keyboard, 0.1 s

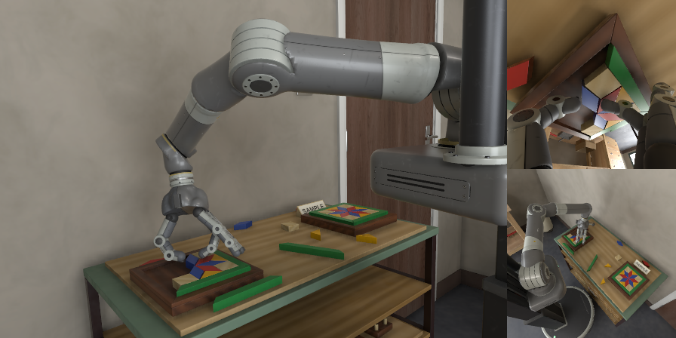R -160 330 850, 13 95 -27, 99 -15 -5, 32, tips 0 -30 158, 30 111 168, 0 26 160, -30 110 167. Base. Camera 1182, -1 14 99, 100 5 0

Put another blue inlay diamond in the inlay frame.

> z4
